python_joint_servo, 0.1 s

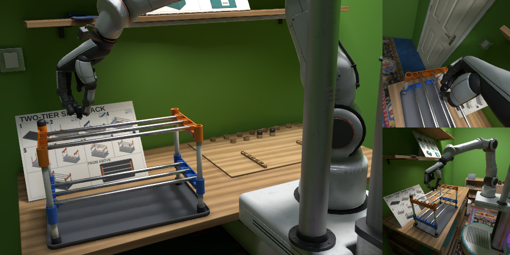R joints -49 12 93 -18 43 4, 492 503 351, -2 5 -100, 79 61 2, 18, tips 20 45 176, 34 84 178, 8 83 178, -14 61 79, -31 60 73. Torso joints 544. Base. Camera -599 631 602, 88 -37 -29, -40 -92 -4
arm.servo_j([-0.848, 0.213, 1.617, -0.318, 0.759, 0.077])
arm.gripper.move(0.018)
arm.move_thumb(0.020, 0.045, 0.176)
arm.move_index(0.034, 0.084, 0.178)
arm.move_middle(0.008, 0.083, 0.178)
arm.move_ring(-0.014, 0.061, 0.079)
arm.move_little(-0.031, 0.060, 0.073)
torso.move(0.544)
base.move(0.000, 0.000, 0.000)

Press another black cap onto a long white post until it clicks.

arm.servo_j([-0.923, 0.253, 1.546, -0.323, 0.796, 0.078])
arm.gripper.move(0.003)
arm.move_thumb(0.021, 0.052, 0.175)
arm.move_index(0.033, 0.081, 0.177)
arm.move_middle(0.008, 0.080, 0.176)
arm.move_ring(-0.014, 0.062, 0.079)
